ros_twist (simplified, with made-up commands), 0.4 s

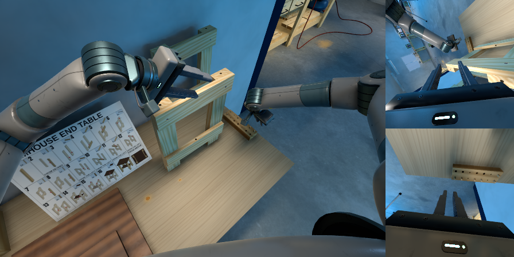R 634 -437 162, 21 -42 -88, 90 43 1, 19. L 522 -98 539, 34 -74 -57, -6 59 -80, 53. Base. Head -9 54. Camera 129 -13 899, 57 -9 -82, -16 -99 0

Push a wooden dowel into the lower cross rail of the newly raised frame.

right_twist: {linear: {x: 0.033, y: -0.005, z: -0.089}, angular: {x: -0.09, y: -0.03, z: 0.09}}
right_gripper: {position: 0.019}
left_twist: {linear: {x: 0.037, y: -0.007, z: -0.009}, angular: {x: 0.72, y: -0.16, z: -0.90}}
left_gripper: {position: 0.053}
cmd_vel: {linear: {x: 0.000, y: 0.000}, angular: {z: 0.000}}
head: {pan: 0.00, tilt: 0.00}
